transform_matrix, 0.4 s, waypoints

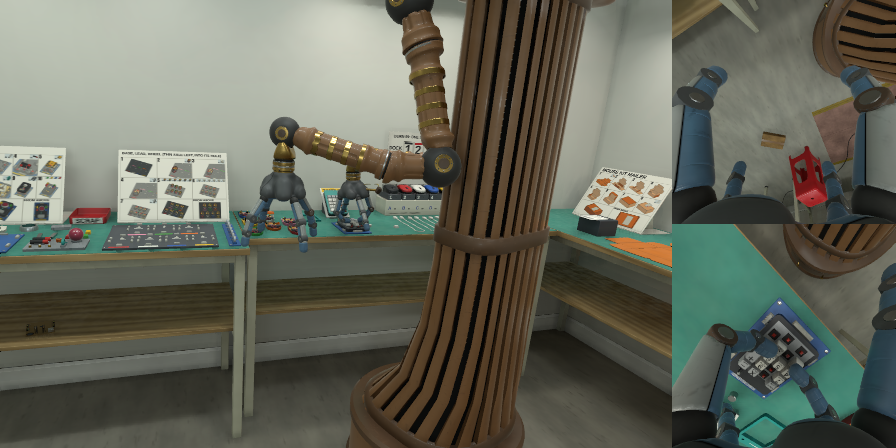R 527 -20 815, -3 -9 -100, 34 93 -10, 29, tips 0 -25 162, 145 0 158, 0 24 162, -143 0 161. L 199 539 915, 0 0 -100, 0 -100 0, 195, tips 0 110 179, 110 0 179, 0 -110 179, -110 0 179. Base. Camera -855 1211 1276, 75 -62 -25, -62 -78 7
right matrix: -0.939 0.342 -0.033 0.527 0.344 0.935 -0.090 -0.020 0.000 -0.096 -0.995 0.815; gripper: 0.029; thumb: 0.000 -0.025 0.162; index: 0.145 0.000 0.158; middle: 0.000 0.024 0.162; ring: -0.143 0.000 0.161
left matrix: 1.000 0.000 -0.002 0.199 0.000 -1.000 0.000 0.539 -0.002 0.000 -1.000 0.915; gripper: 0.195; thumb: 0.000 0.110 0.179; index: 0.110 0.000 0.179; middle: 0.000 -0.110 0.179; ring: -0.110 0.000 0.179
base: 0.000 0.000 0.000

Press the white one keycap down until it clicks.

right matrix: -0.939 0.342 -0.033 0.526 0.344 0.935 -0.090 -0.021 0.000 -0.096 -0.995 0.808; gripper: 0.031; index: 0.146 0.000 0.157; middle: 0.001 0.026 0.164; ring: -0.146 0.000 0.158
left matrix: 1.000 0.000 -0.002 0.199 0.000 -1.000 0.000 0.538 -0.002 0.000 -1.000 0.915
